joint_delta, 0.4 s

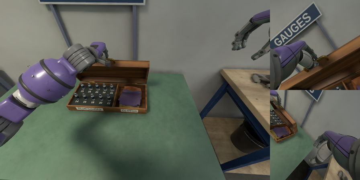R joints -7 112 32 105 -71 59 -171, 451 -325 409, 0 1 -100, 95 32 0, 46, tips 15 16 124, 21 78 125, 4 78 125, -12 77 122. L joints 59 42 -44 110 12 -65 52, 601 179 278, 52 0 -85, -85 0 -52, 1, tips 15 -37 124, 21 -53 125, 4 -53 125, -13 -56 121. Torso joints 522. Base. Head 3 46. Camera 107 5 569, 70 3 -72, 5 -100 0

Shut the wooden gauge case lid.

R501497498503498501501501t500499500i500500500m500500500r499501501 L447528507571456490537499t501479491i499506497m501504498r500501500 T501 B500500500 E500500
